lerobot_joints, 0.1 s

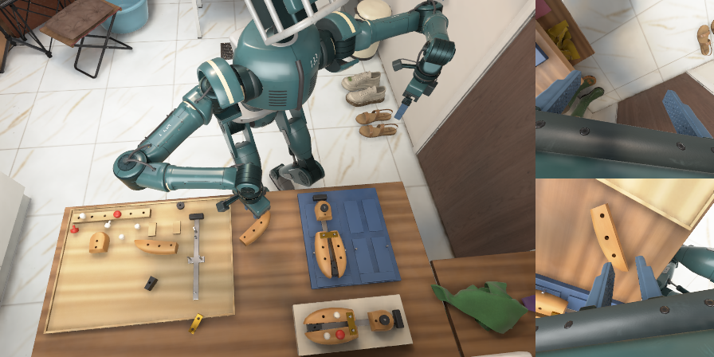R joints 76 72 -72 128 -91 96 133, 348 -282 878, 0 1 -100, -98 -22 -1, 29. L joints 106 80 -83 127 -73 106 -107, 318 322 981, -1 0 -100, -39 92 0, 110. Torso joints 301. Base. Camera 666 -434 1756, -39 25 -89, 51 86 2
{"right_j1.pos": 76.0, "right_j2.pos": 72.1, "right_j3.pos": -72.2, "right_j4.pos": 128.2, "right_j5.pos": -90.6, "right_j6.pos": 95.6, "right_j7.pos": 132.9, "right_grip.pos": 27, "left_j1.pos": 106.1, "left_j2.pos": 79.7, "left_j3.pos": -82.8, "left_j4.pos": 127.4, "left_j5.pos": -72.8, "left_j6.pos": 106.4, "left_j7.pos": -106.6, "left_grip.pos": 100, "t1.pos": 300.9, "forward.pos": 0.0, "left.pos": 0.0, "turn_left.pos": 0.0}

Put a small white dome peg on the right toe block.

{"right_j1.pos": 73.9, "right_j2.pos": 85.5, "right_j3.pos": -71.1, "right_j4.pos": 130.5, "right_j5.pos": -89.0, "right_j6.pos": 93.0, "right_j7.pos": 131.8, "right_grip.pos": 27, "left_j1.pos": 106.1, "left_j2.pos": 79.7, "left_j3.pos": -82.8, "left_j4.pos": 127.4, "left_j5.pos": -72.8, "left_j6.pos": 106.4, "left_j7.pos": -106.6, "left_grip.pos": 100, "t1.pos": 300.9, "forward.pos": -0.1, "left.pos": -0.2, "turn_left.pos": 0.0}
